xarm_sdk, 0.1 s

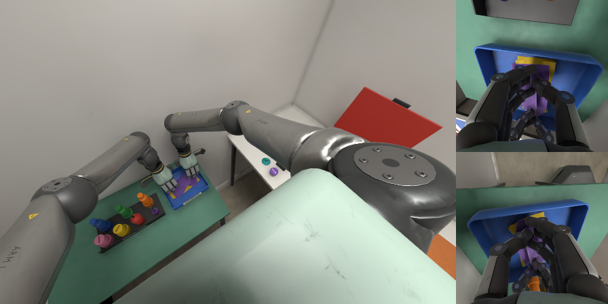R 547 -104 47, -20 6 -98, -98 -6 20, 0, tips 0 -7 145, 23 -1 145, 0 8 149, -23 -4 145. L 540 8 44, -21 -8 -97, 98 3 -21, 0, tips 0 7 145, 23 -1 145, 0 -9 148, -23 0 145. Base. Camera 117 -41 808, 48 -32 -82, -55 -83 0
right.set_servo_cartesian([547.5, -103.9, 46.8, 168.4, 4.1, -87.4])
right.set_gripper_position(0)
right.move_thumb(0.0, -7.5, 145.3)
right.move_index(23.0, -1.3, 144.5)
right.move_middle(0.0, 8.3, 148.8)
right.move_ring(-23.0, -3.7, 144.8)
left.set_servo_cartesian([539.8, 7.9, 44.3, -167.6, 4.1, 92.7])
left.set_gripper_position(0)
left.move_thumb(0.0, 7.4, 145.0)
left.move_index(23.0, -0.8, 144.6)
left.move_middle(0.0, -9.4, 148.3)
left.move_ring(-23.0, 0.5, 145.0)
base.move(0.0, 0.0, 0.0)

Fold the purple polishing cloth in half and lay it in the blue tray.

right.set_servo_cartesian([547.4, -103.8, 47.0, 168.4, 4.1, -87.4])
right.set_gripper_position(3)
right.move_thumb(0.0, 2.2, 140.8)
right.move_index(23.0, -1.6, 144.4)
right.move_middle(0.0, -2.5, 144.5)
right.move_ring(-23.0, -3.5, 144.9)
left.set_servo_cartesian([538.8, 8.2, 44.4, -167.6, 4.1, 92.7])
left.move_thumb(0.0, -1.5, 140.9)
left.move_index(23.0, -0.5, 144.4)
left.move_middle(0.0, 0.2, 144.7)
left.move_ring(-23.0, 0.0, 145.3)
base.move(0.0, 0.1, 0.0)
